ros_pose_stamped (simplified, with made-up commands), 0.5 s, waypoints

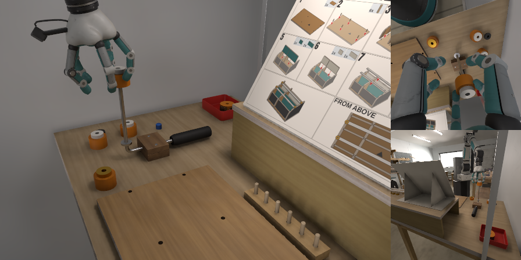R 527 -99 226, 16 -6 -99, 90 -40 17, 77, tips 0 -46 147, 44 -14 146, 28 38 147, -27 38 147, -44 -14 146. Base. Camera -81 -498 455, 85 27 -45, 30 -96 0
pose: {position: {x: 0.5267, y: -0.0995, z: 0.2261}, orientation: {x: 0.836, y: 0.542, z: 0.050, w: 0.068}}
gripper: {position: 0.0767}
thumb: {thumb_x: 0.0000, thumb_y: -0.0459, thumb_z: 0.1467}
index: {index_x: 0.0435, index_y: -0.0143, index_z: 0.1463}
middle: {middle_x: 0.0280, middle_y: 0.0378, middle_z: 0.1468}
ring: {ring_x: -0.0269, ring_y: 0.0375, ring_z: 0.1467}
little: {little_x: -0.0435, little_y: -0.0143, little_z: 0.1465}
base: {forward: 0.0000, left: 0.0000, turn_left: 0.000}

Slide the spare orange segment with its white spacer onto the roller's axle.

pose: {position: {x: 0.5296, y: -0.0950, z: 0.2254}, orientation: {x: 0.836, y: 0.542, z: 0.050, w: 0.068}}
gripper: {position: 0.0613}
thumb: {thumb_x: 0.0000, thumb_y: -0.0461, thumb_z: 0.1468}
index: {index_x: 0.0439, index_y: -0.0145, index_z: 0.1464}
middle: {middle_x: 0.0135, middle_y: 0.0354, middle_z: 0.1445}
ring: {ring_x: -0.0127, ring_y: 0.0355, ring_z: 0.1436}
little: {little_x: -0.0439, little_y: -0.0145, little_z: 0.1465}
base: {forward: 0.0001, left: 0.0000, turn_left: 0.000}
